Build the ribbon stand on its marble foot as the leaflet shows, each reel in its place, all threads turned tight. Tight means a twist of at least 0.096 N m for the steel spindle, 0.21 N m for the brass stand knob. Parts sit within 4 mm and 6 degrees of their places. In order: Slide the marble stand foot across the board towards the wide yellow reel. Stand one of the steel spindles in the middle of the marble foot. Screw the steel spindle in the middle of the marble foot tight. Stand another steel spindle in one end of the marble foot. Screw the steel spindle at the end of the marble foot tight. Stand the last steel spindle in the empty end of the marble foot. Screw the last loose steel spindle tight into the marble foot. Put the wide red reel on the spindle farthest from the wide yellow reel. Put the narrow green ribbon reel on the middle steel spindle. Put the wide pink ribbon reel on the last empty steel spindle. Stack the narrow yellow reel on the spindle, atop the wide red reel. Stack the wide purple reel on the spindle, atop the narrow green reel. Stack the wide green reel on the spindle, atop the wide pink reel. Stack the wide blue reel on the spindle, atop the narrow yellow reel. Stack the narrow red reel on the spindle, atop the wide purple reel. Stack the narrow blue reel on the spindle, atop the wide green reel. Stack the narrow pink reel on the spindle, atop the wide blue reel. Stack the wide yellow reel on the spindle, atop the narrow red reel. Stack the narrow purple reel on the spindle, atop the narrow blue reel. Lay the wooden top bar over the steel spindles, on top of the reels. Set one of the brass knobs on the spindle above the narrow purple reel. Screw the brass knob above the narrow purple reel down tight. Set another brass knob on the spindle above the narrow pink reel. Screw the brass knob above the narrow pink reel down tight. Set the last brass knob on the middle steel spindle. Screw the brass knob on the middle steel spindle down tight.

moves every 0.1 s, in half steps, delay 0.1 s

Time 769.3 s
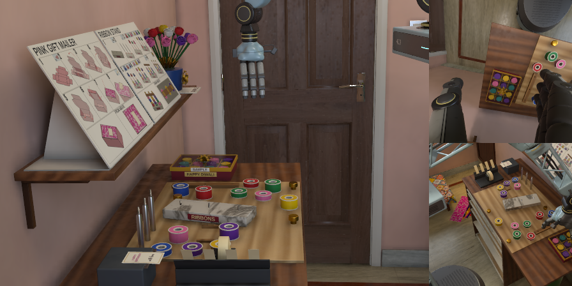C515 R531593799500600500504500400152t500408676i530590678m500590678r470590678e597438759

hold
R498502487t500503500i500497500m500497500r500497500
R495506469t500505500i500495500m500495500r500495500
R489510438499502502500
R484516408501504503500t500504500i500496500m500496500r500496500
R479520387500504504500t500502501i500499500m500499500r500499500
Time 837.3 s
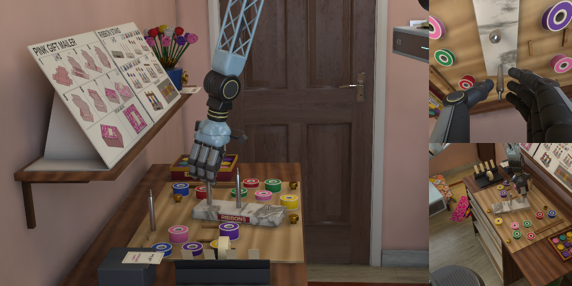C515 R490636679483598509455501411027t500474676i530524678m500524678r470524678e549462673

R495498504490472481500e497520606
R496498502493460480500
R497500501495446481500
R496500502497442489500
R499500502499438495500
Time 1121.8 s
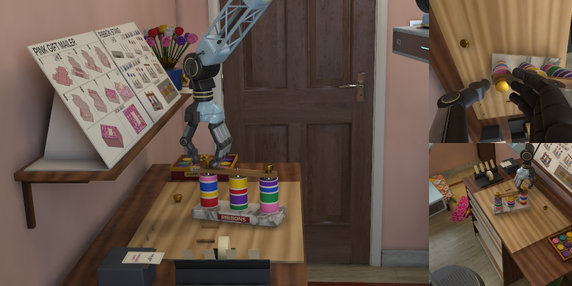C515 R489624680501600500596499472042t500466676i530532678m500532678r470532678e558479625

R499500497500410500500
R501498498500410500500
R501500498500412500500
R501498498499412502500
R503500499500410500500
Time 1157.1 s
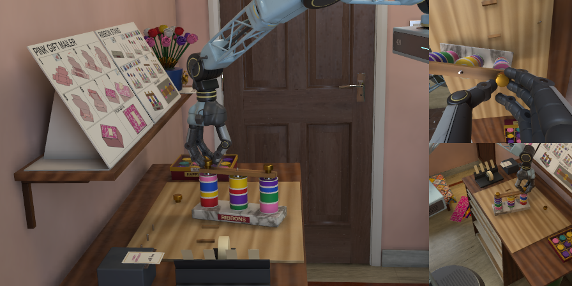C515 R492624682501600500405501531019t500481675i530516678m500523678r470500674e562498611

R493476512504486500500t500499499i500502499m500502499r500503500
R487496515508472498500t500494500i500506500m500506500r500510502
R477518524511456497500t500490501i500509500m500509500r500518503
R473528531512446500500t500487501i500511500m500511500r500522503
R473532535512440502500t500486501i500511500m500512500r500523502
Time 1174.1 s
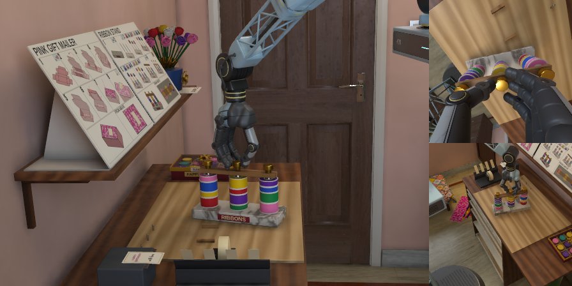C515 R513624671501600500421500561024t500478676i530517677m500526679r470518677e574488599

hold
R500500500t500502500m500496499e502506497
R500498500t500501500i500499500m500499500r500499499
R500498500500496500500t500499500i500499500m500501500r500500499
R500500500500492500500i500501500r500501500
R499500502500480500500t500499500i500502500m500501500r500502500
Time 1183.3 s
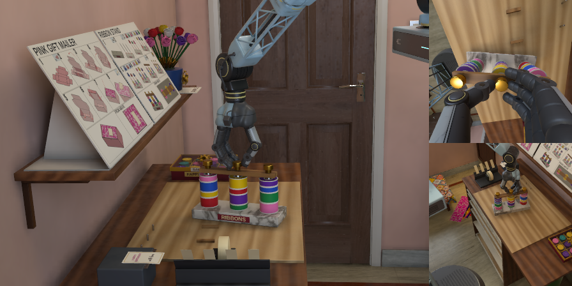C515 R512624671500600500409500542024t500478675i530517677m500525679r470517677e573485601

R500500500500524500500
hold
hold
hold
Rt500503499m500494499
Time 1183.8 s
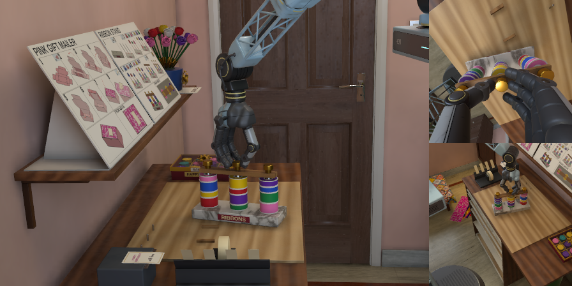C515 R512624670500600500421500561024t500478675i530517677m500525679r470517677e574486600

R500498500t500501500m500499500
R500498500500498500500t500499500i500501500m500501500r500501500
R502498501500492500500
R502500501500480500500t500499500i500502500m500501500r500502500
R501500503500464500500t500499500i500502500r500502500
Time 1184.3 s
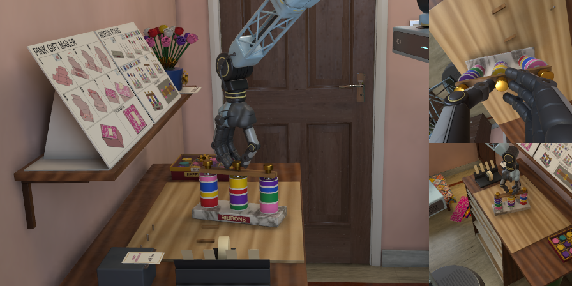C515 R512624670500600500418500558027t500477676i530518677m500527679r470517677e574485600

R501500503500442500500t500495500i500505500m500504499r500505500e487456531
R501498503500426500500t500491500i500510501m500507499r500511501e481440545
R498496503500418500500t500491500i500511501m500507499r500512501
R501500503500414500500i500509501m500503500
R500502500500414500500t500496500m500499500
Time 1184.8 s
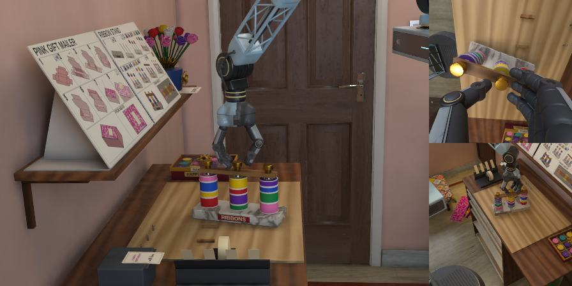C515 R513624671500600500400500501042t500468676i530528677m500534678r470529678e571477607

R499500502500416500500r500502500
R500500504500416500500
R499500502500414500500
R499500502500414500500
R497500501500414500500
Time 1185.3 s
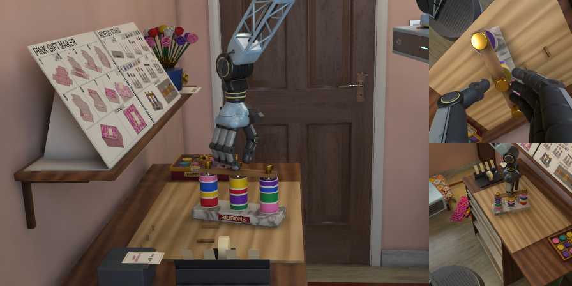C515 R512624671500600500429500429043t500466676i530531678m500532678r470532678e569473611

R499500502500416500500
R499500502500416500500
R499500502500414500500
R497498501500412500500
R497498501500412500500
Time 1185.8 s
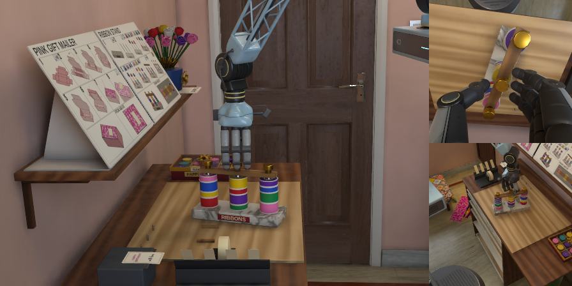C515 R512624672500600500501500400043t500466676i530531678m500532678r470532678e566469616

R497500501502412501500
R498500499500412500500
R500500500500412500500e492474534
R499500497500410500500
R498498499500408500500
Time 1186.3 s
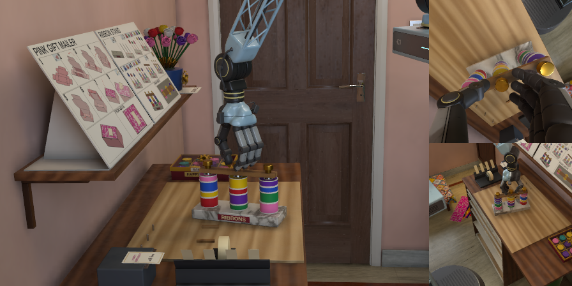C515 R511624671500600500574500432043t500466676i530531678m500532678r470532678e564463624

R499498497500406500500
R501500498500408500500
R501500498500406500500e489476547
R501500498500404500500
R498498499500402500500
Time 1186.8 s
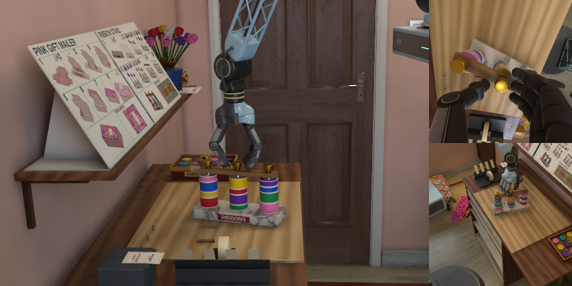C515 R511624671500600500599500513043t500466676i530531678m500532678r470532678e562457634

R501500498500400500500
R504500498500398500500
R503498499500396500500
R503498499498394499500e492482562
R503500499498396499500
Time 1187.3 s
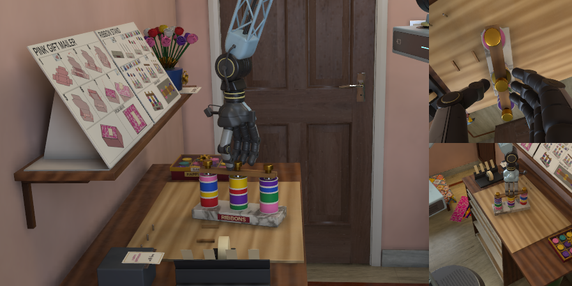C515 R512624670500600501548499588043t500466676i530531678m500532678r470532678e559452647

R502500501500412500500
R503500499500434500500e499496511
R501500498500462500500
R500500500500486500500
hold
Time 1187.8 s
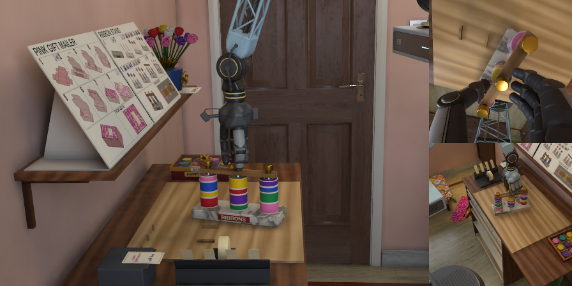C515 R512624670500600500488500599043t500466676i530531678m500532678r470532678e558450655

hold
Rt500501500m500499500
R501500498t500504500i500496500m500495500r500496500
Rt500508500i500493500m500492500r500493500
Rt500510500i500490500m500489500r500490500
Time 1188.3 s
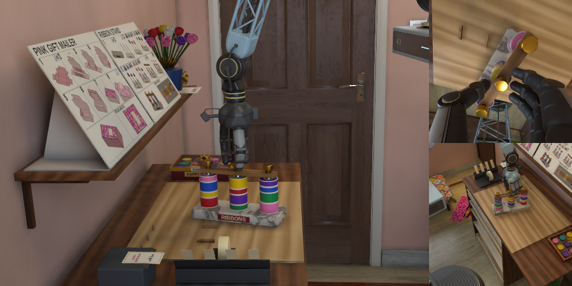C515 R512624670500600500489500599039t500468676i530530678m500530678r470530678e558449655

Rt500502500i500499500m500499500r500499500
Rt500506498i500498499m500497498r500498499
Rt500512495i500495498m500493497r500495498
Rt500519492i500491497m500489496r500491497
Rt500516494m500489497
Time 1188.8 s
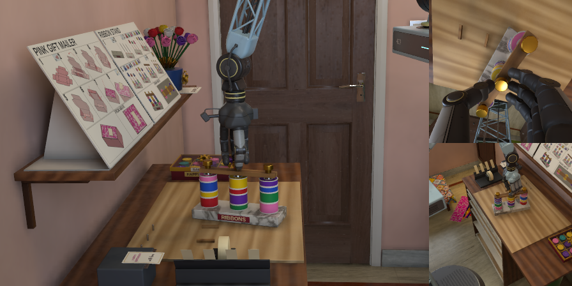C515 R512624670500600500489500599024t500478674i530522676m500525678r470522677e558450655

Rt500516494i500493498m500486496r500493498
Rm500485496
R499498502500518500500m500484496e504504481
R498498503500542500500t500514495i500498500m500483496r500498500
R498500503500570500500m500484496
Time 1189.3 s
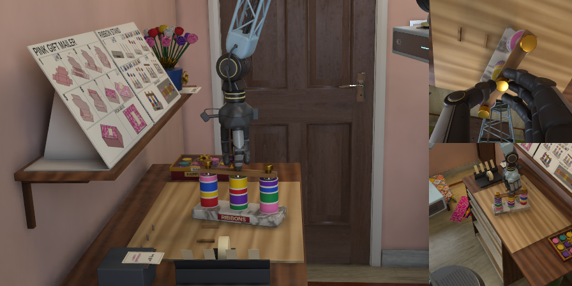C515 R512624670500600501497499600023t500480674i530513674m500526678r470514674e558450653

R497500505498592499500i500500501
R497500505500604500500t500513496r500500501
R498500503500606500500t500512496i500501501m500486496r500501501
R500500504500604500500t500511497i500501501r500502501
R499502506500602500500t500509497i500502501m500487497r500502501
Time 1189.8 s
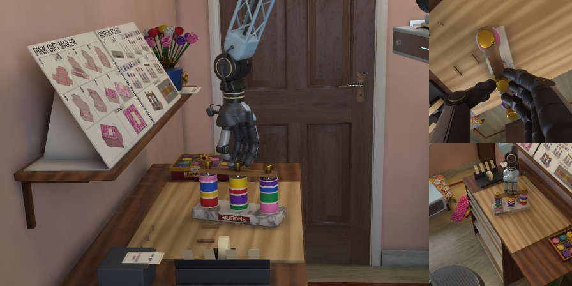C515 R511624670501600500574499568023t500479675i530514675m500525678r470513675e561454641

R499502506502598501500t500508497r500502501
R500502504502594501500t500507498i500502501m500489497r500502501
R501502505500594500500t500506498i500502500r500502500
R501502505500594500500t500505498i500502500m500490497r500502500
R501502505500592500500i500502500m500489497
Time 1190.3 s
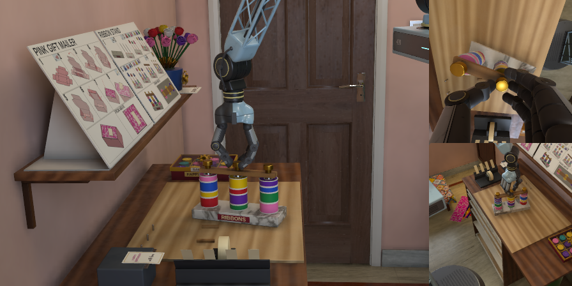C515 R511624671501600500599499486024t500479675i530516676m500526679r470516676e563461628

R502502504500590500500
R502502504500590500500t500506498
R502502504502590501500t500507498i500499500m500488497
R502502504502590501500r500499500
R502500504500590500500t500508498m500487497
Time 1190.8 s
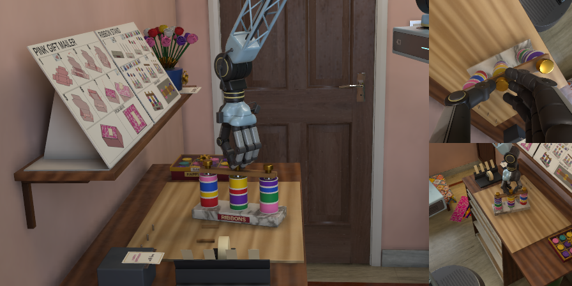C515 R511624671500600500557500418024t500479675i530517676m500526679r470517676e566467619

R503502502500588500500i500499500
R503502502500586500500t500507498
R504502500500584500500t500505498m500488497
R503502499500584500500i500501501r500501501
R502502501500584500500t500504499m500489497
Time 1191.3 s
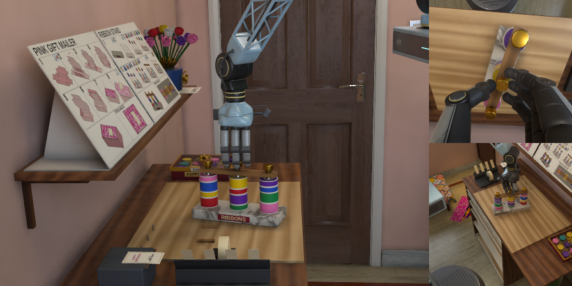C515 R512624672500600500481500402024t500479675i530516676m500526679r470516676e568472613

R503502499501584498500
R503502499500586500500t500504499
R503502499500586500500t500503499m500490497r500501500
R503502499500584500500i500501500
R501502498500584500500
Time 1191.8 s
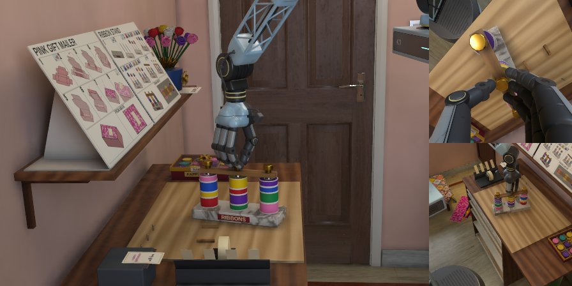C515 R512624671500600500417500444024t500478675i530517677m500526679r470518677e570476608

R501502498500584500500
R501502498500584500500m500489497
R501502498500586500500
R501502498498586499500t500505499i500499500r500499500e511536472
R501502498498580499500e519564455
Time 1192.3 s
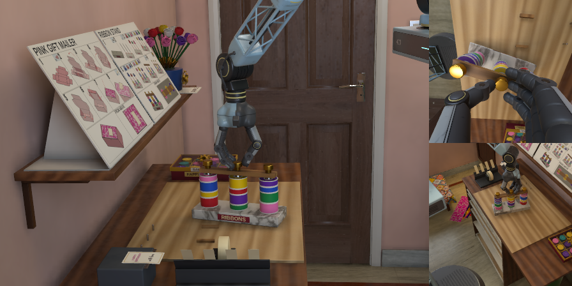C515 R513624671500600500402500519024t500478675i530518677m500525679r470518677e571479605

R499502497500568500500
R499502497500552500500m500490498e510520483
R500502500500528500500t500504499i500501500r500501500
R500502500500510500500t500503499m500491497
hold
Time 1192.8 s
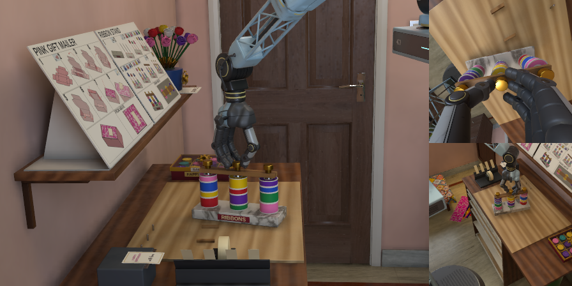C515 R512624671501600500421500561024t500478676i530518677m500525679r470518677e574488599

Rt500503499
Rt500502499m500494498
R500500500t500501500m500499500
R500498500500498500500t500499500m500501500
R500498500500496500500i500501500r500501500
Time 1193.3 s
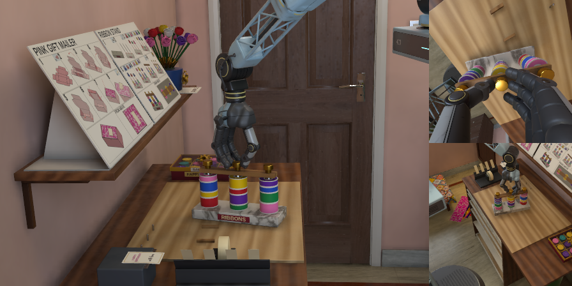C515 R512624671501600500421500561025t500477676i530518677m500526679r470518677e574488599

R500500500500490500500t500499500i500502500m500501500r500502500
R500500500500476500500t500499500i500502500m500501500r500502500
R502500501500460500500t500496500i500504500m500504500r500504500
R501500503500438500500t500492500i500509500m500506499r500508500
R501500503500424500500t500491500i500511501m500506499r500511501e498496503
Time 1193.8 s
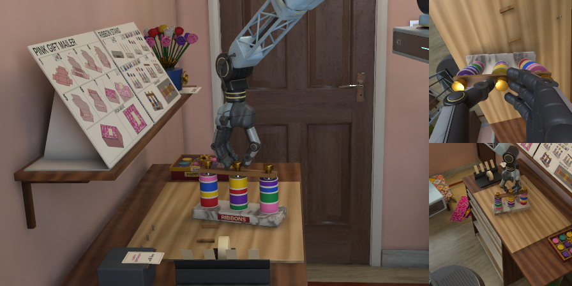C515 R513624671501600500409500542031t500474676i530522677m500529679r470521677e574487599

R501500503500418500500t500493500m500503500
R502502504500418500500m500500499e484458532
R501500503500416500500i500502500m500499500e477440549
R497498505500416500500
R499500502500416500500r500501500
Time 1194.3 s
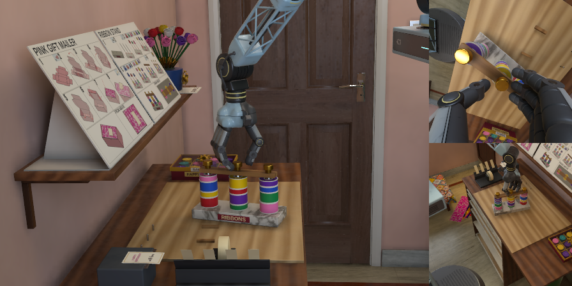C515 R513624671500600500405500468043t500466676i530531678m500532678r470531678e571480605

R500500500500418500500
R499500502500418500500
R498500503500416500500
R497500501500414500500
R497500501500414500500
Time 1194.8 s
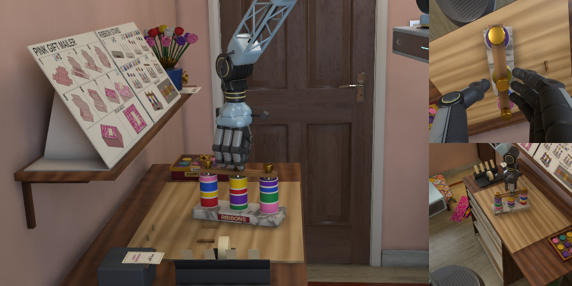C515 R512624672500600500455500411043t500466676i530532678m500532678r470532678e569475609

R499498502500414500500
R499498502500414500500
R499500502500414500500
R497500501500414500500
R498500499500414500500
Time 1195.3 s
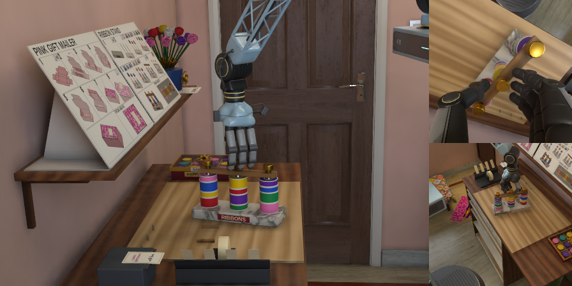C515 R512624672500600500532500405043t500466676i530532678m500532678r470532678e567471615

R498498499500414500500
R500500500500414500500
R498500499500412500500
R498500499500410500500
R498500499500410500500
